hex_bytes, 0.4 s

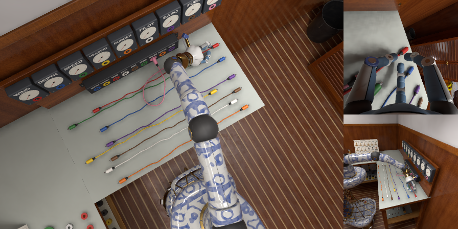R 156 1131 510, 62 57 54, 79 -42 -45, 18, tips 0 -17 146, 14 9 147, -15 9 147. Base. Camera 2018, 0 98 18, 100 0 0

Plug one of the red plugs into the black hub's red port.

7D37CD9347E7818801DF8800800800800800800800800800800800800
